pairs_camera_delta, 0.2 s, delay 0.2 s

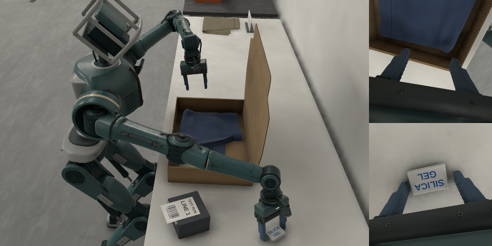R 295 360 1165, 14 92 38, -85 31 -43, 78. L 53 -162 1543, 14 79 60, -99 8 13, 70. Base. Camera 1811, 1 -79 -61

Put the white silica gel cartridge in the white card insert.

R: position x=-1 y=+1 z=+1 rotation rx=-0.1 ry=-0.3 rz=+0.4 grip=-8 | L: position x=+1 y=+0 z=+0 | base forward=+0 left=+0 turn_left=+0.0
